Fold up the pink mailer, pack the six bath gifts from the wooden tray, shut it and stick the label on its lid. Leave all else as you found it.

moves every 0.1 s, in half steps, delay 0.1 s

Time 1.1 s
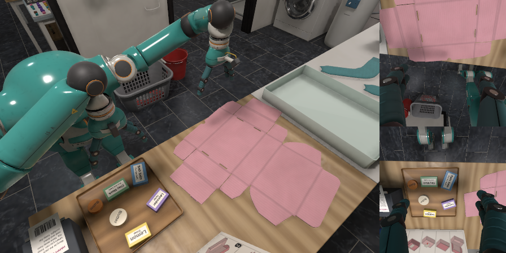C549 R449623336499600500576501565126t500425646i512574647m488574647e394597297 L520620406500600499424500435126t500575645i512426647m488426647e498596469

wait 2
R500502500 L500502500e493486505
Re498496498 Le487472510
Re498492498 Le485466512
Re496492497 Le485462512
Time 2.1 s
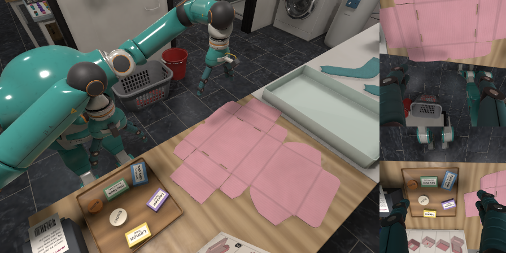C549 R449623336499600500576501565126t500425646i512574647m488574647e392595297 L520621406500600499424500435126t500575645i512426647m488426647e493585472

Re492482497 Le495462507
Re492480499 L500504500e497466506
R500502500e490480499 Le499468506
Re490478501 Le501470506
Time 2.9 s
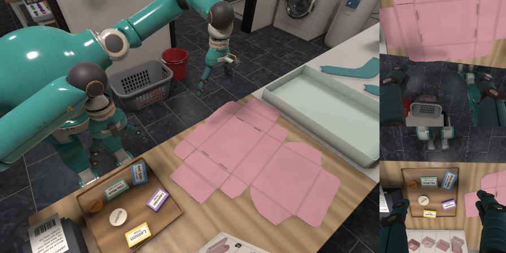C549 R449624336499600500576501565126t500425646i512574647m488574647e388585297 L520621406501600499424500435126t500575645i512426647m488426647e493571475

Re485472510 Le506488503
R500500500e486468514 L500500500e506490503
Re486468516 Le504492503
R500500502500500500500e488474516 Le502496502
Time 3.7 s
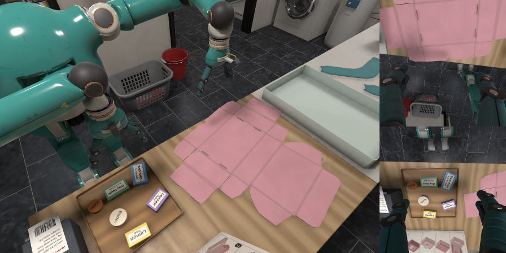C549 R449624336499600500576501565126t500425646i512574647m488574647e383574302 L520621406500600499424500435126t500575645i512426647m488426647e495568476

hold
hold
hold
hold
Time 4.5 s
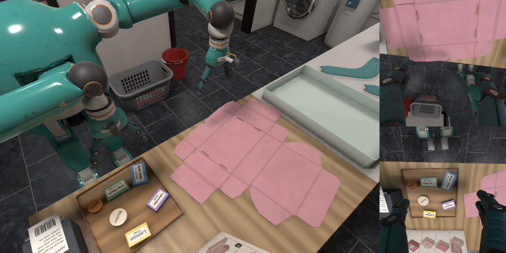C549 R449623336499600500576501565126t500425646i512574647m488574647e382573303 L520620406501600499424500435126t500575645i512426647m488426647e494568476

L488504485493500507500
L481506476489500509500
L474510467485500512500e500498500
L466510458480500517500e501498496
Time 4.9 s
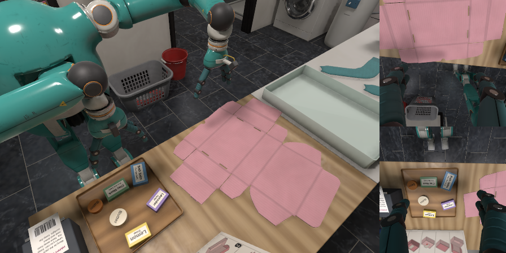C549 R449623336499600500576501565126t500425646i512574647m488574647e382573303 L516622401495600493424491436126t500575645i512426647m488426647e495569476

L459508451476498519500e501500496
L454506443473496524500e502504498
L449502436469494526500e502504498
L447498430468490530500e502504498
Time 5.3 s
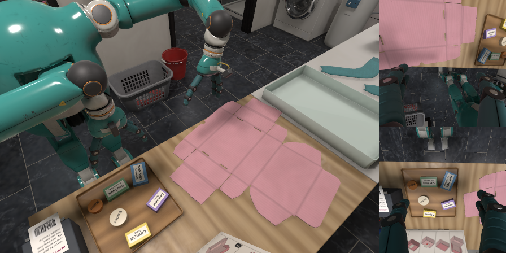C549 R449623336499600500576501565126t500425646i512574647m488574647e382573303 L506624389479594475429468438126t500575645i512426647m488426647e495569476

L448486428466484535500e502504498
L450480426464480537500e502506498
L456474421465476539500e502504498
L466466422465470541500e502506498
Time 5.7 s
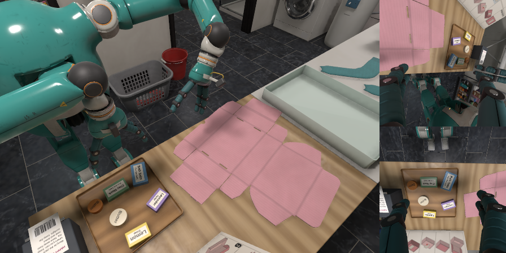C549 R449623336499600500576501565126t500425646i512574647m488574647e382573303 L494620372462576448449436443126t500575645i512426647m488426647e496571474

L478466424467464545500e502510500
L495466428470456548500e503508494
L514468434474450548500e502506498
L531478442480446547500e503510494
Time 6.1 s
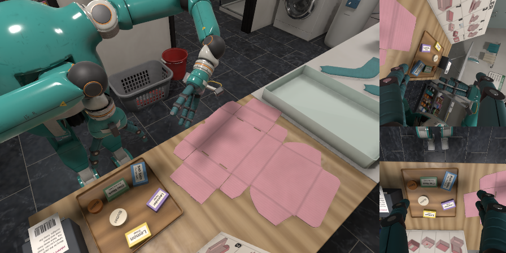C549 R449623336499600500576501565126t500425646i512574647m488574647e382573303 L491612355460547421492413452126t500575645i512426647m488426647e496572473

L548494451486442548500e503510494
L562508464492438547500e503508492
L572530479500434546500e503508492
L576552494508432545500
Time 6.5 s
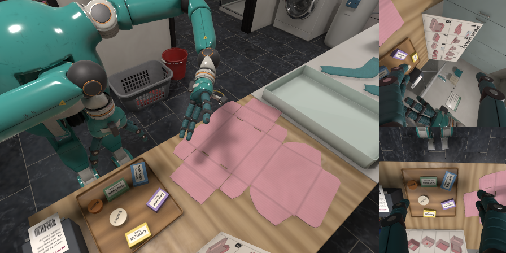C549 R449623336499600500576501565126t500425646i512574647m488574647e382573303 L503611345486529405543416468126t500575645i512426647m488426647e497574471

L571552505512432547500
L558542511513434551500e503500492
L536522514511438553500
L516516516511442553500
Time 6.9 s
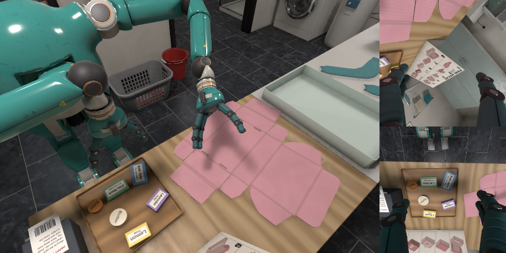C549 R449623336499600500576501565126t500425646i512574647m488574647e382573303 L518622346521538410581442494126t500575645i512426647m488426647e498575470

L503516522515448551500
L490524530519452550500
L479528539520454548500
L465534545524460545500
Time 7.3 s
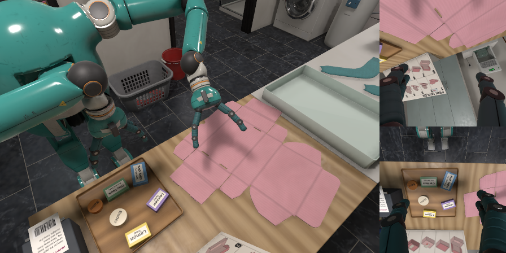C549 R449623336499600500576501565126t500425646i512574647m488574647e382573303 L519626351534556424594472521126t500575645i512426647m488426647e498572468

L458532548527464541500
L452528553529468537500
L448524553529472535500
L448518553530476530500
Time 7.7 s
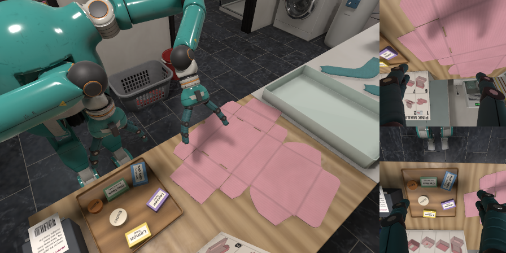C549 R449623336499600500576501565126t500425646i512574647m488574647e382573303 L508634364530581450588497547126t500575645i512426647m488426647e499569466

L448514553530480526500
L452510549527484521500
L457506544525486519500
L464502537520490516500
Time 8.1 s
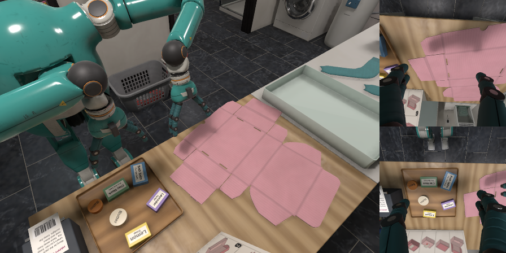C549 R449623336499600500576501565126t500425646i512574647m488574647e382573303 L497637377519594473580501560126t500575645i512426647m488426647e499568465

L470500532518492512500
L475500527513494508500
L482500518509496507500
L493500511506498503500
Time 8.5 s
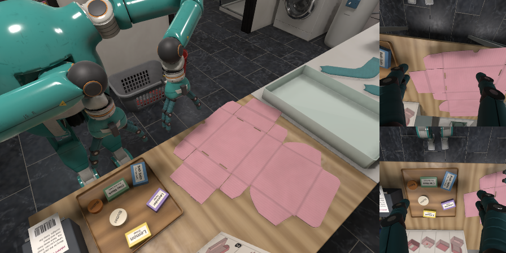C549 R449623336499600500576501565126t500425646i512574647m488574647e382573303 L490638384512598485576500565126t500575645i512426647m488426647e499567465

L498500502
hold
hold
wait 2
B500503500
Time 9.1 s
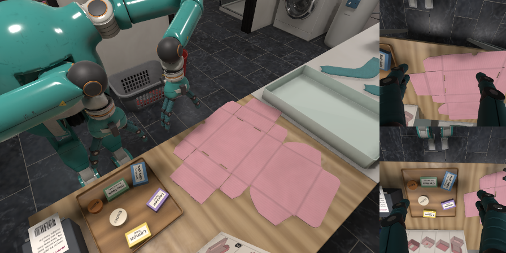C549 R449623336499600500576501565126t500425646i512574647m488574647e382573303 L490638384512598487576500565126t500575645i512426647m488426647e499567464

B499507501
B498510501
B498513501
B498517501
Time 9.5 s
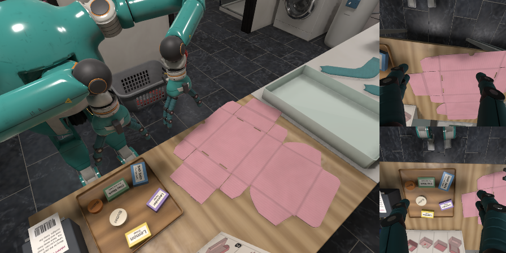C549 R451623339499600500576501565126t500425646i512574647m488574647e384573305 L492638387512598487576500565126t500575645i512426647m488426647e500567466

L500500500 B497520501
B497522502
B497524502
B496527502
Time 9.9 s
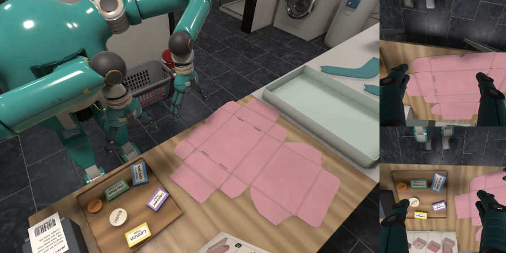C549 R458623346499600500576501565126t500425646i512574647m488574647e390573311 L498637394512598487576500565126t500575645i512426647m488426647e506567473

B496530502
B496532503
R502500502 B495533503
B495535503
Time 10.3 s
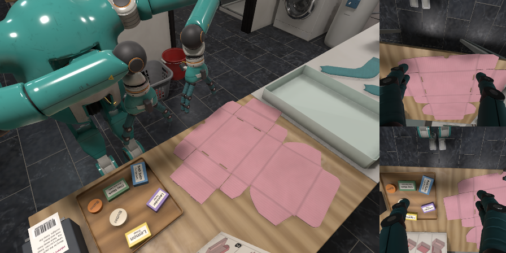C549 R466623355499600500575501566126t500425646i512574647m488574647e400573321 L506637404512598487575500566126t500575645i512426647m488426647e514567484

B495536503
B495537503
B494538503
B494538503
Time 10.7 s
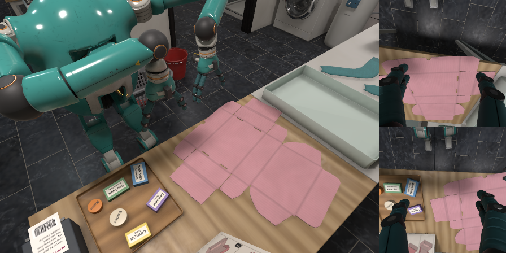C549 R477623368499600500575501567126t500425646i512574647m488574647e411573334 L517637417512598487575500567126t500575645i512426647m488426647e524567498

B495538503
B495538503
B495537503
B495536502
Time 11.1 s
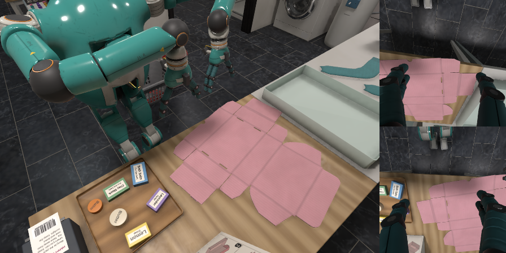C549 R490623384499600500574501567126t500425646i512574647m488574647e423573347 L530638433512598487574500567126t500575645i512426647m488426647e535567512

B495535502
B495534503
B495533503
B496531502
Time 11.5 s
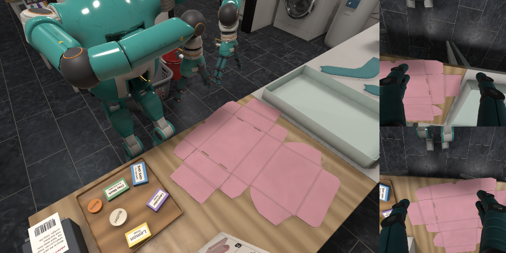C549 R501623397499600500573501568126t500425646i512574647m488574647e434573359 L540637447512598487573500568126t500575645i512426647m488426647e544567525

B496529502
B496526502
B497523502
B497520502
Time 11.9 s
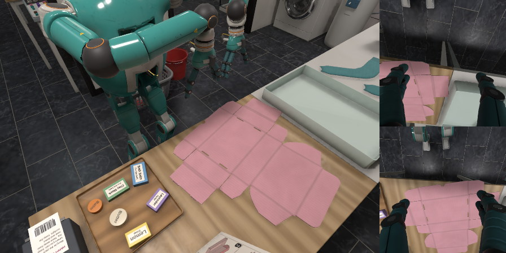C549 R509623407499600500573501568126t500425646i512574647m488574647e443573370 L548638457512598487573500568126t500575645i512426647m488426647e552567536

B497518502
B498515501
B499512501
B499509501
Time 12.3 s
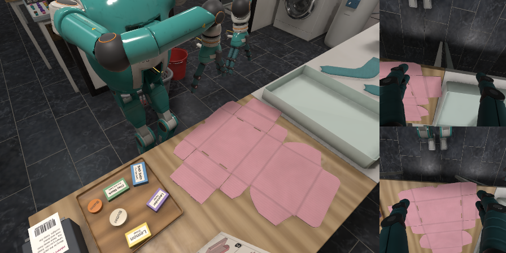C549 R515623414499600500573501569126t500425646i512574647m488574647e449573376 L553638464512598487573500569126t500575645i512426647m488426647e557567543

B499505500
hold
hold
hold
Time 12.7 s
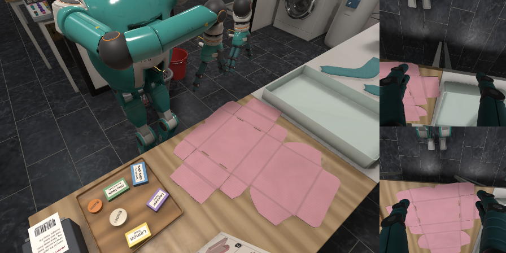C549 R516623415499600500573501569126t500425646i512574647m488574647e451573378 L554637465512598487573500569126t500575645i512426647m488426647e559567545

hold
hold
R489504477498500496500t500505500i500495500m500495500 L509500475498500496500t500495500i500505500m500505500
R475510447493498493500 L513500446493498495500
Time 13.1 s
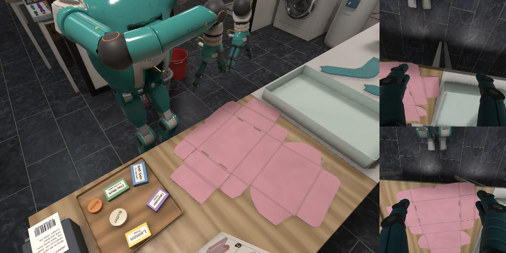C549 R515623414500600500572501569126t500425646i512574647m488574647e451573378 L554638464513598487573500569126t500575645i512426647m488426647e559567545

R463516418489498489500 L503502427491496491500t500495500i500505500m500505500
R459522398486498484500t500504500i500496500m500496500 L492504418488496485500t500496500i500504500m500504500
R459528382481496480500i500496500m500496500 L495508400484496484500t500496500i500504500m500504500
R464532374479496478500t500503500i500496500m500496500 L507510380482496482500i500504500m500504500
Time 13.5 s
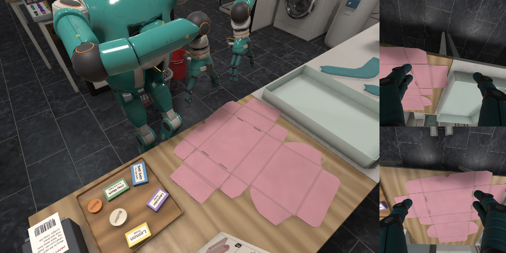C549 R508627395510599490571500570119t500432646i512567647m488567647e437575368 L555638447521596480571499571118t500568646i512433647m488433647e562573533

R478536376479496477500t500503500i500496500m500496500e411512465 L514514373481496480500t500497500i500504500m500504500
R493538386477496477500t500503500i500496500m500496500e426514475 L520516372479494478500i500504500m500504500
R509538400477496477500t500503500i500496500m500496500e450520486 L527518378479494478500t500497500i500504500m500504500
R525540412477496475500t500503500i500496500m500496500 L531522381479496480500t500497500i500504500m500504500
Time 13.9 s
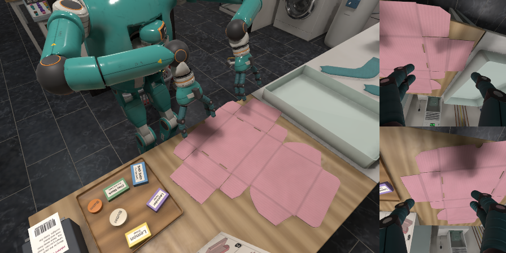C549 R504635368527593475569500573109t500435646i512562647m488562647e418578360 L558641419536588468568500574109t500565646i512438647m488438647e563582511

R543538424479496475500t500503500i500496500m500496500 L535530383479498480500t500497500i500504500m500504500e476534420
R556542436479498477500t500503500i500496500m500496500 L540540388481500480500t500497500i500504500m500504500e472536423
R576544448481500478500t500503500i500496500m500496500 L540542402484500482500t500497500i500504500m500504500
R590548460484500482500t500503500i500496500m500496500 L536544423486500484500t500497500i500504500m500504500
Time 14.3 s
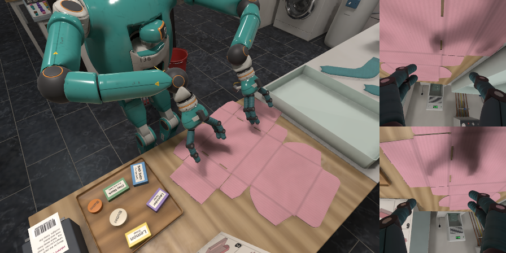C549 R514644351543581461567500574101t500439646i512557647m488557647e415585360 L567648394548577457566500575101t500561646i512443647m488443647e558590492

R595540474486500484500t500503500i500496500m500496500 L531534442488502487500t500497500i500504500m500504500
R589534485488500485500t500503500i500496500m500496500 L521524461493502493500t500497500i500504500m500504500
R572526495492500487500t500503500i500496500m500496500 L512512482495500495500t500497500i500504500m500504500
R554520499495502491500t500504500i500496500m500496500 Lt500496500i500504500m500504500
